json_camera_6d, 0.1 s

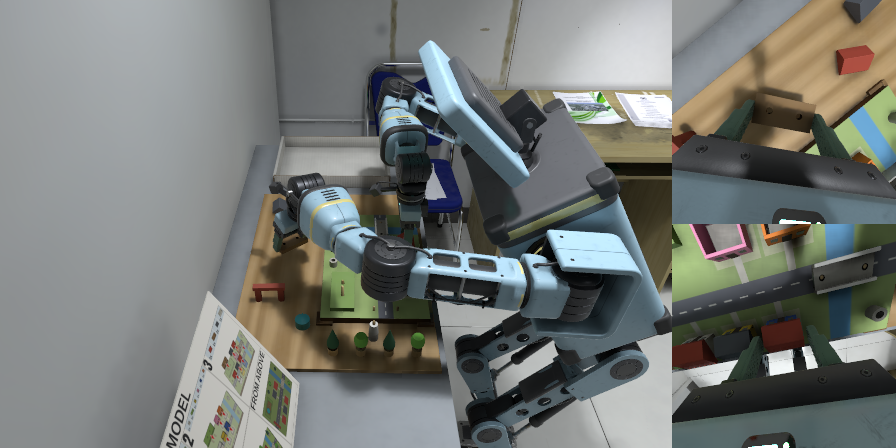R 179 35 1409, 0 80 60, 3 -60 80, 61. L -113 41 1405, -23 56 79, 79 -37 49, 79. Base. Camera 952, -1 -80 -60
{"right": {"position": [0.179, 0.035, 1.409], "rotation": [-1.000, -0.018, 0.025, 0.031, -0.602, 0.798], "gripper": 0.061}, "left": {"position": [-0.113, 0.041, 1.405], "rotation": [-0.565, -0.740, 0.365, 0.794, -0.366, 0.486], "gripper": 0.079}, "base": [0.000, 0.000, 0.000]}

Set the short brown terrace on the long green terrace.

{"right": {"position": [0.179, 0.021, 1.398], "rotation": [-0.999, -0.019, 0.025, 0.032, -0.603, 0.797], "gripper": 0.061}, "left": {"position": [-0.081, 0.048, 1.368], "rotation": [-0.709, -0.656, 0.260, 0.649, -0.460, 0.606], "gripper": 0.074}, "base": [0.000, 0.000, 0.000]}
